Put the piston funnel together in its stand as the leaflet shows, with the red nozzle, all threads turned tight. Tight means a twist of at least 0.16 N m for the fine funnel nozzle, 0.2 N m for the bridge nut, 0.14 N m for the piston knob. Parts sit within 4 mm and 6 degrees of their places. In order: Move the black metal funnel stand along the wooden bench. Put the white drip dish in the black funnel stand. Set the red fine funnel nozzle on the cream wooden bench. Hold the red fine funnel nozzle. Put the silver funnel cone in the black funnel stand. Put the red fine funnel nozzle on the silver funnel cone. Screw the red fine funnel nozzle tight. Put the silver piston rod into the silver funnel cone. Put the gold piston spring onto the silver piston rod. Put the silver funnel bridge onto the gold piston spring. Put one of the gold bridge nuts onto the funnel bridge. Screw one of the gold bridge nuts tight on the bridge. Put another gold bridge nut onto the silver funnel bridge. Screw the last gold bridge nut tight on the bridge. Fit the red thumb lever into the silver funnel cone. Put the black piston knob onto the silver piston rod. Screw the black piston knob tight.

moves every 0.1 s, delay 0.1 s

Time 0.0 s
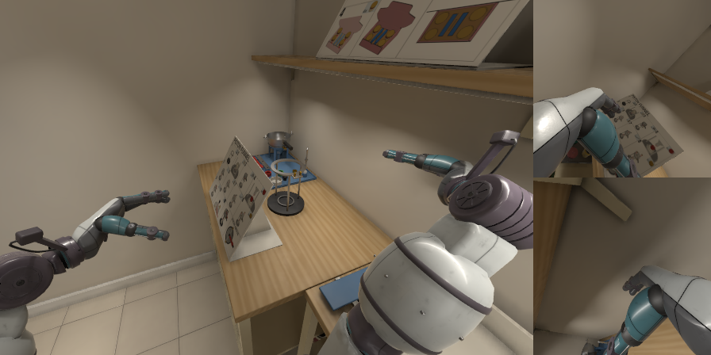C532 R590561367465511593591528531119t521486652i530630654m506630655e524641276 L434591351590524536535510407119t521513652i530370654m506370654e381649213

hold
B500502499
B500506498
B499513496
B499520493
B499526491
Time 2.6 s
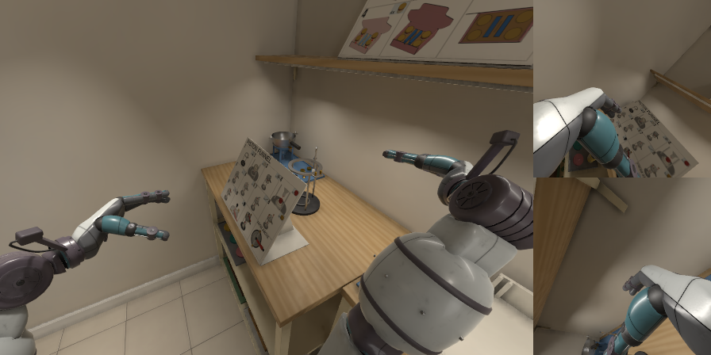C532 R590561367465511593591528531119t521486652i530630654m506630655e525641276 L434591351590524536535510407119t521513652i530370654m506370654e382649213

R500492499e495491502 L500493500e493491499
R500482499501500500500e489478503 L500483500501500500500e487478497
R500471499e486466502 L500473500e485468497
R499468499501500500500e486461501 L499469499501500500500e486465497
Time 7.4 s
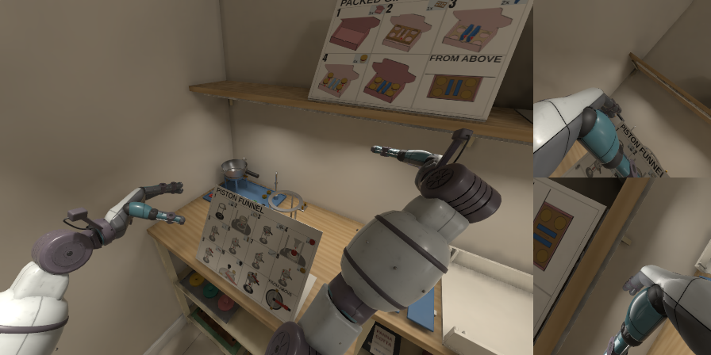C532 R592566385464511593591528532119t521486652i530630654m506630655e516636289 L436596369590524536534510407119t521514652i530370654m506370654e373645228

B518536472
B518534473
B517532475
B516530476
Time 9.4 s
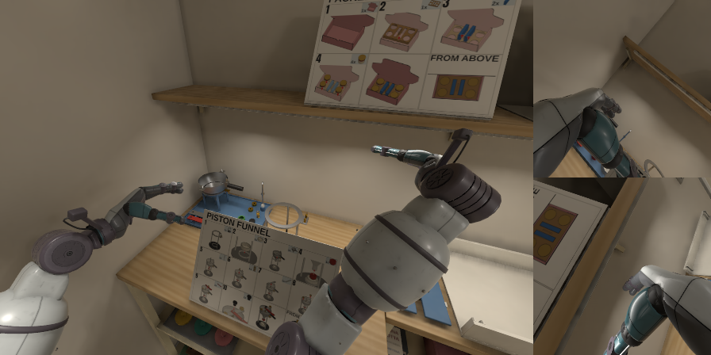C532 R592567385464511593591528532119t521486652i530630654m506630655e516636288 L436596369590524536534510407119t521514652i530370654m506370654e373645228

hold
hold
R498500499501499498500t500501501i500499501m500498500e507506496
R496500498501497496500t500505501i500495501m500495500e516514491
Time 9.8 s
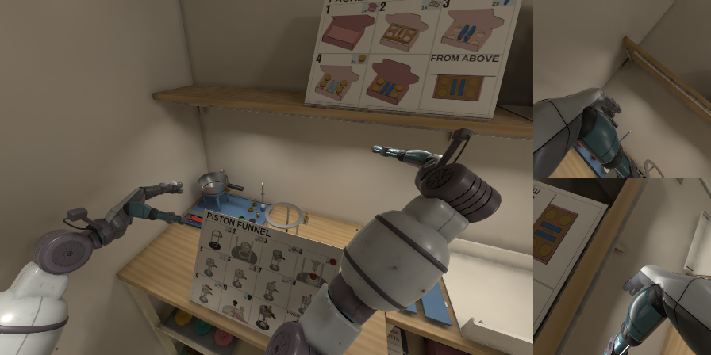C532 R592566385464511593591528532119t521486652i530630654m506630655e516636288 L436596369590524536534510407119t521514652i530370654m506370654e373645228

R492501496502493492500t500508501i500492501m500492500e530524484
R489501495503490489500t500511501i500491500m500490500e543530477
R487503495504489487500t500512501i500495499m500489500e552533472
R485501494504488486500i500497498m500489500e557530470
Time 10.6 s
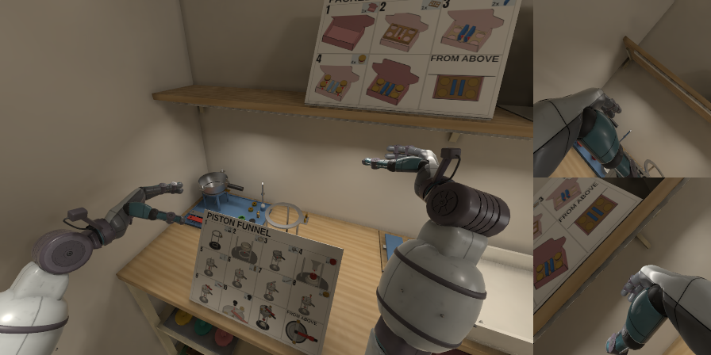C532 R581567382446519582583494556085t522503654i530611655m506606654e550655271 L436596369590524536534510407119t521513652i530370654m506370654e373645228

R485501494504487485500t500510500i500489500m500489500e569505471
R484501494504487485500t500511500i500489500m500489500e570499473
R484500494505487486500t500510500i500489500m500489500e568494475
R484501494505487486500t500510500i500489500m500495500e558492480
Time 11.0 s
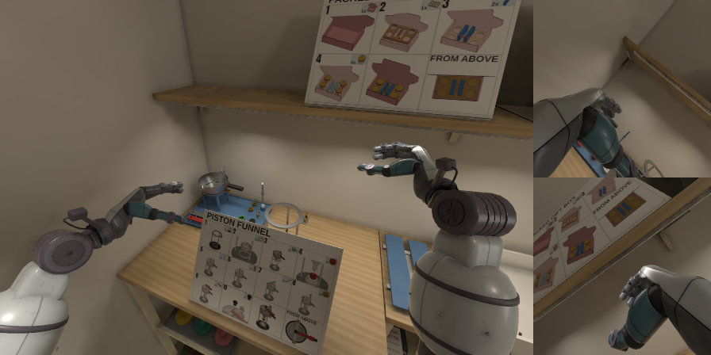C532 R574568379438527573569475568060t522515653i530597655m506592655e577657260 L436596369590524536534510407119t521514652i530370654m506370654e373645228

R485500494504487486500t500510500i500495500m500496500e546489486
R484499494504487486500t500510500i500495500m500498500e539487491
R484499495504487486500t500502499i500497499m500497499e536486493
R483502495504487485500t501513497i500487497m500494498
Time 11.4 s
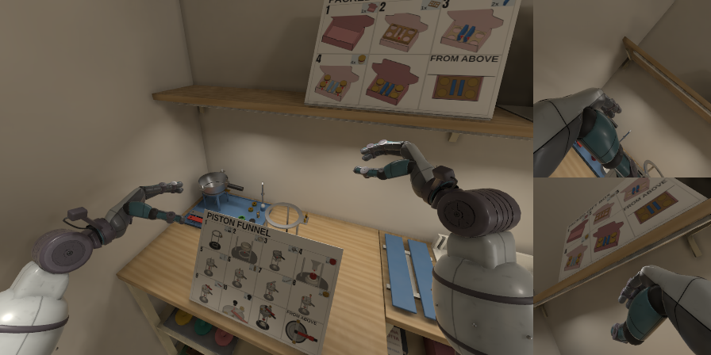C532 R567568376432537563549459577041t522526654i530589655m506587655e596653254 L436596369590524536534510407119t521514652i530370654m506370654e373645228

R484500495505487485500t500501500i500498500m500499500
R484501496505487485500t500503500i500500501
R485502497504487486500t500512498i500495500m500497500
R484502497504487486500t499499500i500502500m500502500
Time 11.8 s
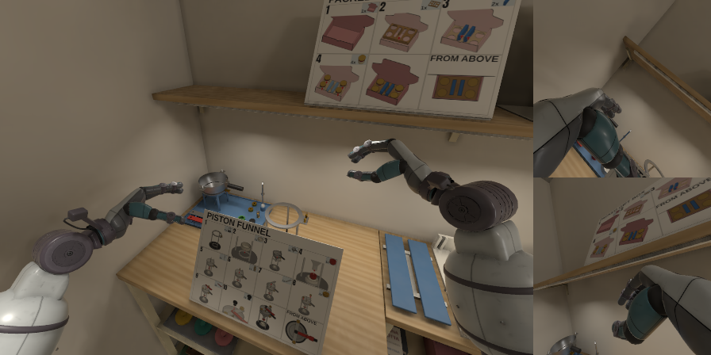C532 R560569374431548554525446580034t522530653i530584654m506585654e610647252 L436596369590524536534510407119t521514652i530370654m506370654e373646228

R483504498504488485500
R481506498504488485500i500506501
R477513499504489484500t500497501
R472518501504490484500
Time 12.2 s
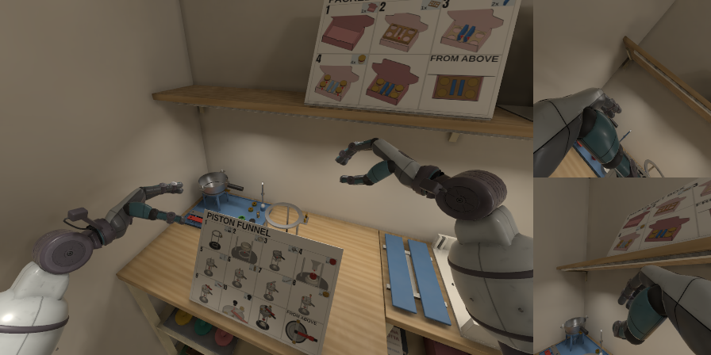C532 R552572373434560546499439579036t521530653i530586654m506586654e620639254 L436596369590524536534510407119t521514652i530370654m506370654e373646228

R468523504504491483500
R468524506504492484500
R474521507503494487500
R482515505502496491500
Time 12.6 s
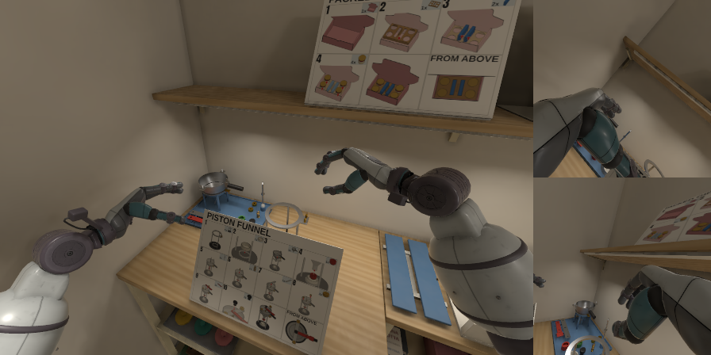C532 R540582374445572542475438574036t521530653i530586655m506587654e623634258 L436596369590524536534510407119t521514652i530370654m506370654e374645228

R492507503
R498502501500499499500
hold
hold
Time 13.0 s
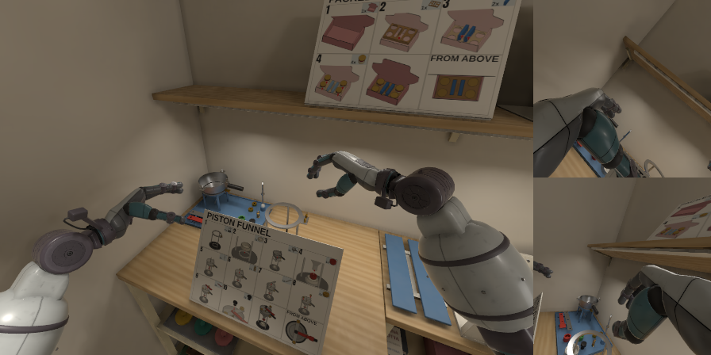C532 R537585376448575541470439573036t521530653i530586655m506587654e622633261 L436596369590524536534510407119t521514652i530370654m506370654e373645228

hold
Re513490498
Re528477497
Re536468495
Re535465495
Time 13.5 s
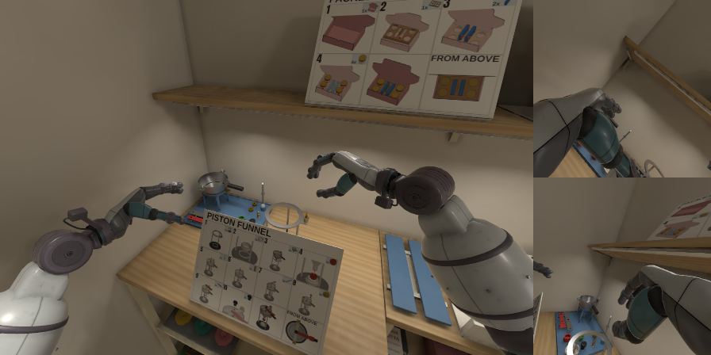C532 R537585376448575541470439573036t521530653i530586655m506587654e628629260 L436596369590524536534510407119t521513652i530370654m506370654e374645228

Re532464495
Re530464496
Re527465497
Re525465498
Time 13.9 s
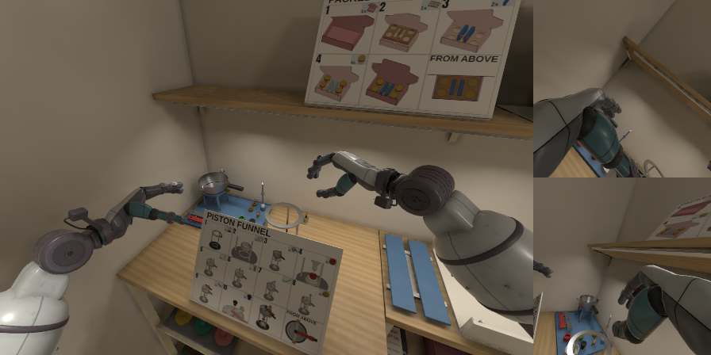C532 R537585376448575541470439573036t521530653i530586655m506587654e641615259 L436596369590524536534510407119t521514652i530370654m506370654e373646228

Re522465498
R501500500e520466498
Re517467499
R501501500e515468499
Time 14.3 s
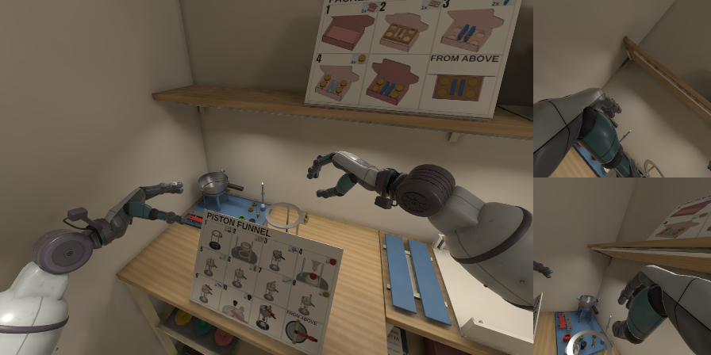C532 R537585376448575541470438573036t521530653i530586655m506587654e650601258 L436596369590524536534510407119t521514652i530370654m506370654e373645228

Re514469499
Re512470500
Re510472501
R501499500e509473500
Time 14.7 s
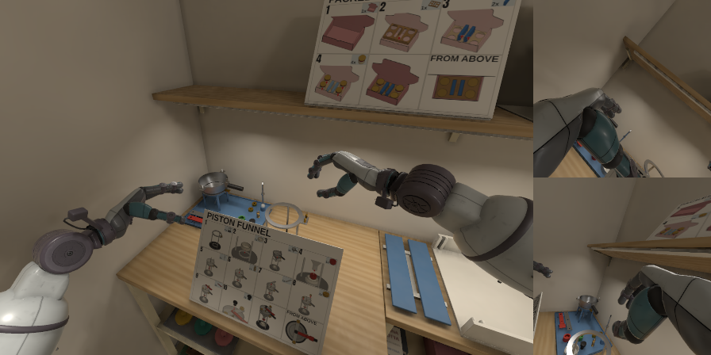C532 R537585376448575541470439573036t521530653i530586655m506587654e655588258 L436596369590524536534510407119t521514652i530370654m506370654e373646228

Re508473501
R501499500500501500500e507474501
Re506476501
R500499499500500500500e505477501
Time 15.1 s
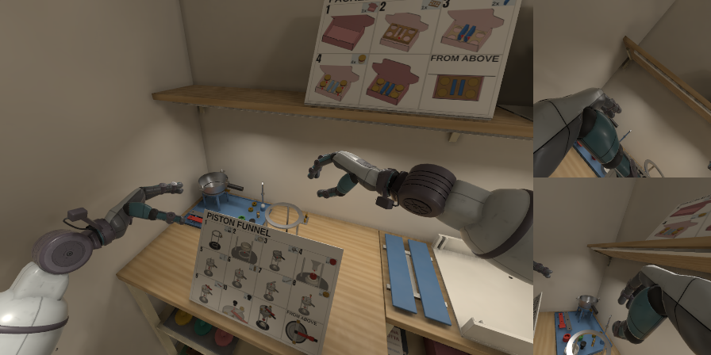C532 R537585376448575542470439573036t521530653i530586655m506587654e658577258 L436596369590524536534510407119t521514652i530370654m506370654e373645228

Re504477501
Re503478502
Re503478501
Re502480502
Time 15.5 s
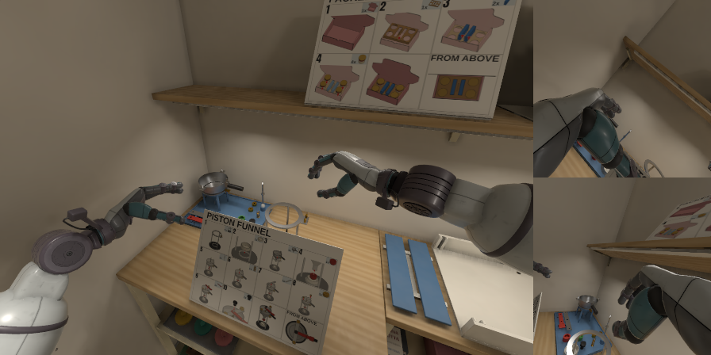C532 R537585375448574542470438573036t521530653i530586655m506587654e660568259 L436596369590524536534510407119t521514652i530370654m506370654e373645228

hold
Re501492501
R500500500
hold
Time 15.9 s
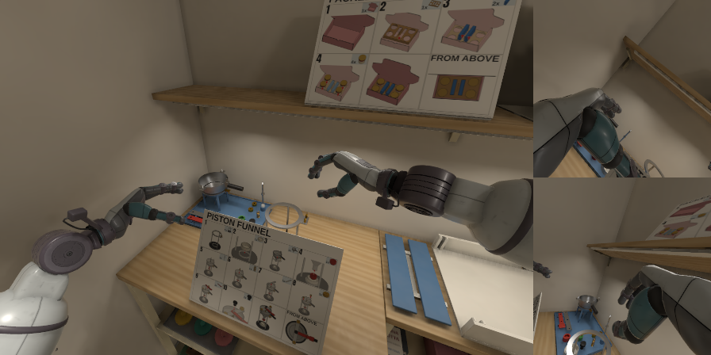C532 R537585375448575541470439573036t521530653i530586655m506587654e661563259 L436596369590524536534510407119t521514652i530370654m506370654e373645228

hold
R493504504499498498500
R484509509499495496500
R470515518498491493500
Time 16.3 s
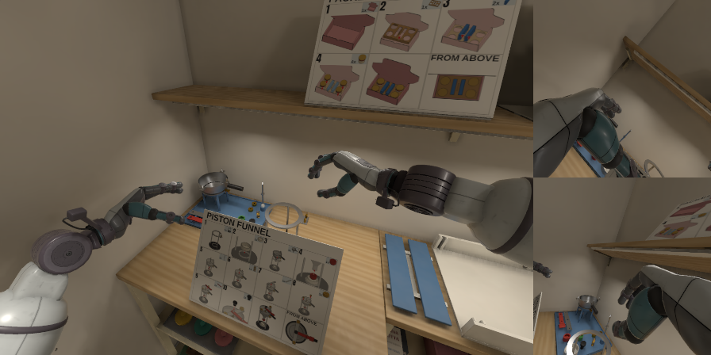C532 R536585376448575541469439573036t521530653i530586655m506587654e660562260 L436596369590524536534510407119t521514652i530370654m506370654e373645228

R461520524496488491500
R460519526496488491500e469461553
R465516524496489492500e467458547
R468516521496489493500e464451544
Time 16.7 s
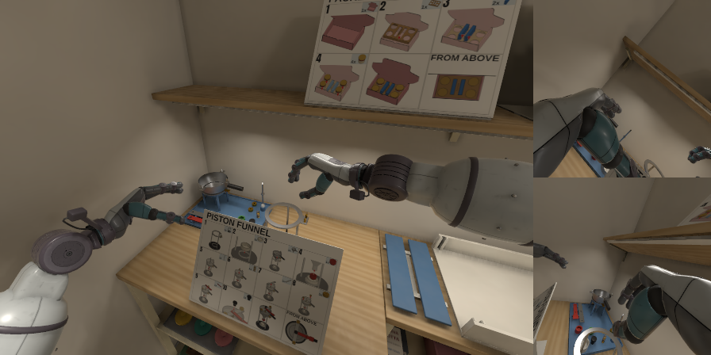C532 R522593383451582530452446569036t521530653i530586655m506587654e651551278 L436596369590524536534510407119t521514652i530370654m506370654e373645228

R472517521498491494500e462460541
R473523523499492494500e467494536
R475531524502493494500e473524530
R478541524505494495500e476534526
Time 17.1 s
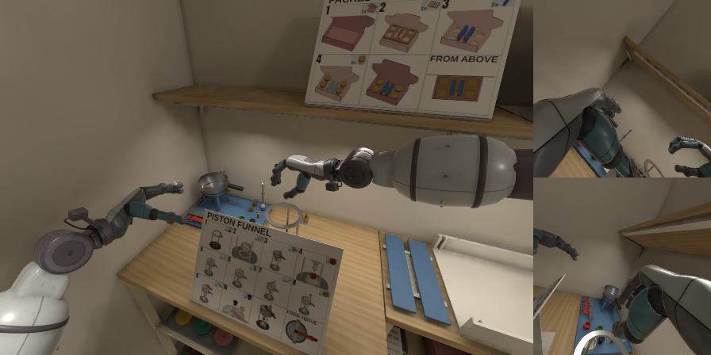C532 R510601393456587521438454563036t521530653i530586655m506587654e637538296 L436596370590524536534510407119t521514652i530370654m506370654e374646228

R484543521509496496500e479529520
R489541517510497498500e484525515
R494532511508498499500e489519509
R498521507505499499500e494513505
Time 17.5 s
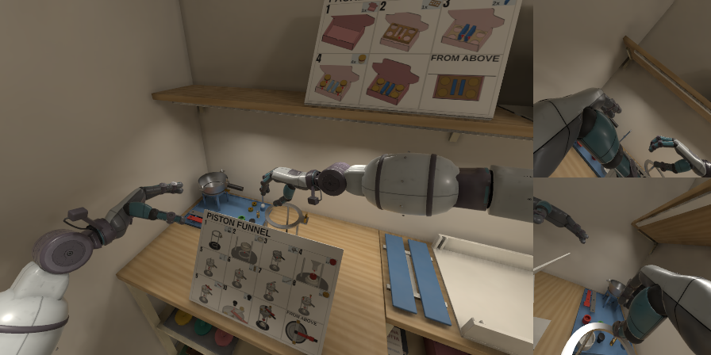C532 R503618401459588525431452554036t521530653i530586655m506587654e628551304 L436596369590524536534510407119t521514652i530370654m506370654e373645228

R499508504503500499500e497504502
Re498501501
hold
hold
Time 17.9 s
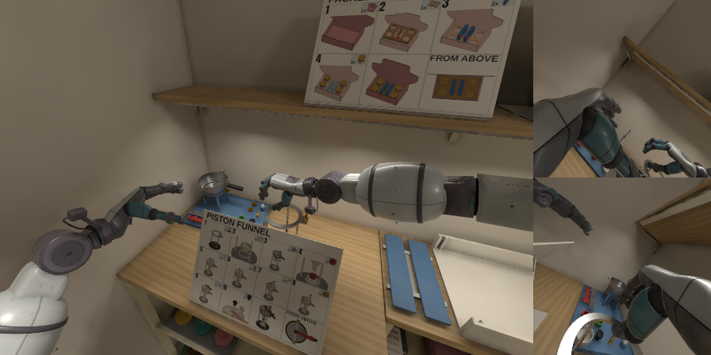C532 R502623403460587529430451551037t522529653i530586655m506587654e626555306 L436596369590524536534510407119t521514652i530370654m506370654e373645228

hold
R499504499
R498506496t499502500
R496510493500499501500e501506499
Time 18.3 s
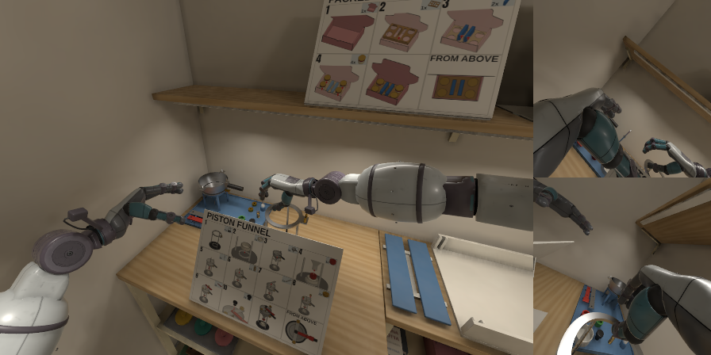C532 R502623403460587529430451551038t522528653i530586655m506587654e626554306 L436596369590524536534510407119t521514652i530370654m506370654e373646228

R496513492t500503500e503518497
R497516494
R500514498t501501500
R500510500t501499500
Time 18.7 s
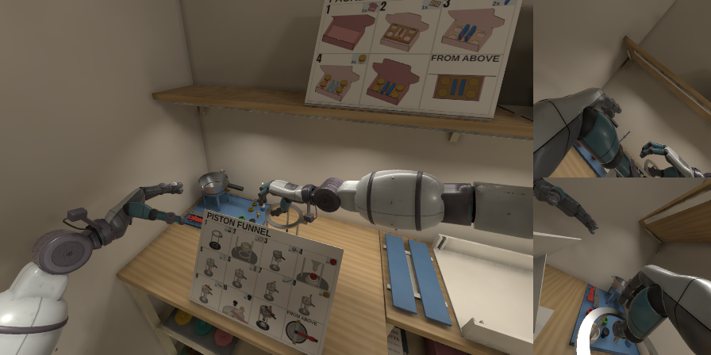C532 R501628400459587529430450551035t521531653i530586655m506587654e627559305 L436596369590524536534510407119t521514652i530370654m506370654e373645228

R500508500
Rt500499500
hold
hold
